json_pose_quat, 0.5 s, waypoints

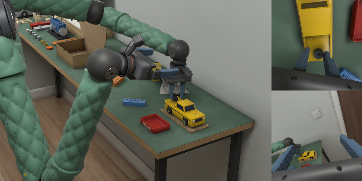R 537 -465 442, 92 33 -20, 29 -93 -21, 110. L 796 -12 78, 0 0 -100, -99 11 0, 34. Base. Camera 71 -1605 935, 29 85 -43, 95 -32 0
{"right": {"position": [0.537, -0.465, 0.442], "rotation": [0.174, -0.773, -0.049, -0.608], "gripper": 0.110}, "left": {"position": [0.796, -0.012, 0.078], "rotation": [0.001, 0.667, -0.745, 0.000], "gripper": 0.034}, "base": [0.000, 0.000, 0.000]}

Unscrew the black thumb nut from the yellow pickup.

{"right": {"position": [0.536, -0.465, 0.442], "rotation": [0.173, -0.773, -0.049, -0.608]}, "left": {"position": [0.797, -0.012, 0.078], "rotation": [0.001, 0.674, -0.738, -0.001], "gripper": 0.012}}
